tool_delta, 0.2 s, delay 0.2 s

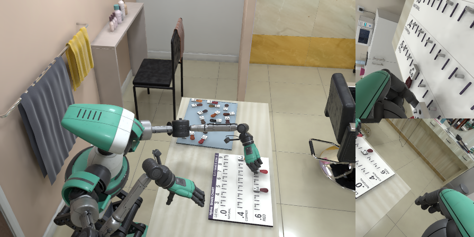R 5 1020 838, 1 100 1, 99 -1 10, 96, tips 15 -12 123, 21 106 124, 4 106 125, -13 107 122, -28 104 102. L 373 1301 1263, 49 87 -9, 17 0 99, 13, tips 16 -26 124, 15 -62 126, 7 -44 65, -10 -43 58, -21 -41 53. Base. Camera 2191, -1 61 79, 100 2 0

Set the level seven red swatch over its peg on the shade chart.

R500500500t500500500 L502496505497496496487t501493499i501506498m500500501r500500500l500500500 B500500500
